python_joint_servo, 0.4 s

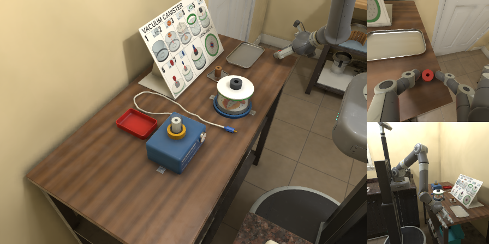R joints 44 53 -22 119 112 59 -84, 442 -463 33, 67 -26 -70, -31 -95 5, 36, tips 0 -31 175, 30 125 157, 0 28 178, -30 124 157. Torso joints 856. Base. Camera 246 751 776, 35 -59 -73, -86 -51 0
arm.servo_j([0.761, 0.917, -0.378, 2.074, 1.950, 1.027, -1.461])
arm.gripper.move(0.036)
arm.move_thumb(0.000, -0.031, 0.175)
arm.move_index(0.030, 0.125, 0.157)
arm.move_middle(0.000, 0.028, 0.178)
arm.move_ring(-0.030, 0.124, 0.157)
torso.move(0.856)
base.move(0.000, 0.000, 0.000)

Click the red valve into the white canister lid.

arm.gripper.move(0.007)
arm.move_thumb(0.000, -0.014, 0.172)
arm.move_index(0.030, 0.121, 0.161)
arm.move_middle(0.000, 0.003, 0.171)
arm.move_ring(-0.030, 0.117, 0.163)
